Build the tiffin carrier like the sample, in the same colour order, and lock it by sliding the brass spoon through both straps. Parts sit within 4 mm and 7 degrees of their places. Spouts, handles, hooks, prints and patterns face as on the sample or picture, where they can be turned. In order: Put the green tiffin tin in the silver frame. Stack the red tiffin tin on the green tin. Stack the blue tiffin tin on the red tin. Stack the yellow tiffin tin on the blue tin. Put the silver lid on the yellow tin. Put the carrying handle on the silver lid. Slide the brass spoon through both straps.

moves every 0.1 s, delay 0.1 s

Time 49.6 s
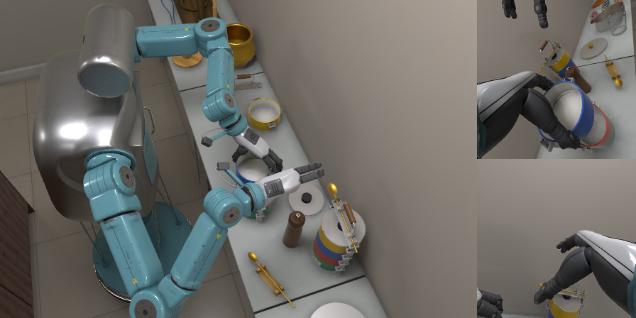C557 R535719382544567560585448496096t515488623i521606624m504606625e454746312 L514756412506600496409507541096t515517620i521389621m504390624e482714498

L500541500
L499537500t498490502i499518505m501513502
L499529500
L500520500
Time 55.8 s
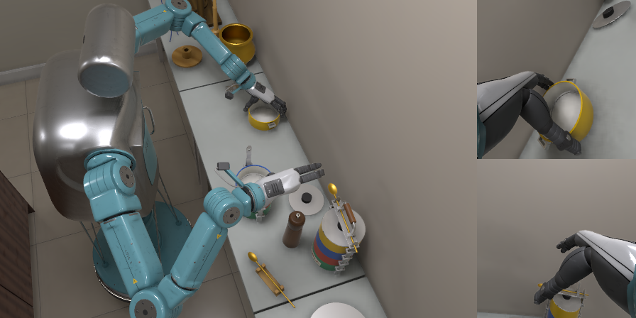C557 R535719382544567560585448496096t515488623i521606624m504606625e454746312 L526803502507600498403508523096t515522617i521384618m504384620e448737557

Lt500498502i500506504m500506503
Lt500497502i500501500m500505503
Lt500501499i500500499m500505502
Lt501494502i500509504m500502500
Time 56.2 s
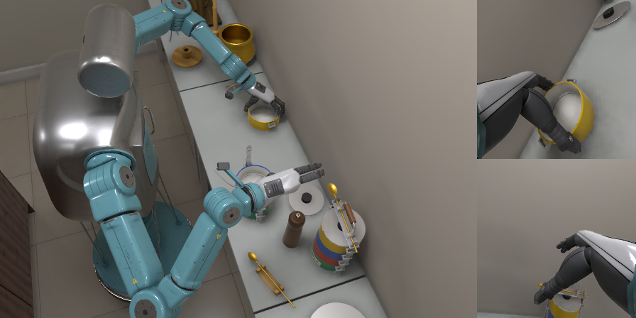C557 R535719382544567560585448496096t515488623i521606624m504606625e454746312 L526803502508600498403508523096t515521618i521388621m504390624e448737557

Lt500486504i500514505m500504500
Lt500480506i500518506m500507501
Lm500507501
hold
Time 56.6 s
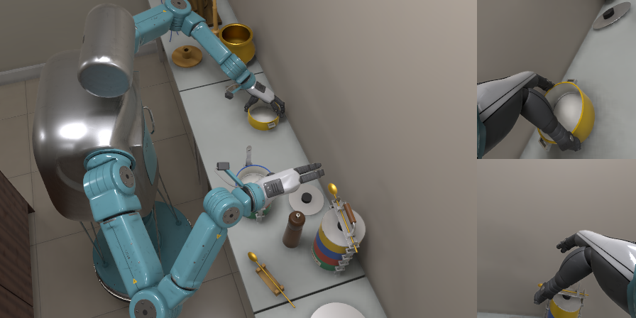C557 R535719382544567560585448496096t515488623i521606624m504606625e454746312 L526803502508600498403508523096t515519619i521389622m504391624e448737557

Li499517505
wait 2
L500494500
L500485499e502489501
L500476494e503487501
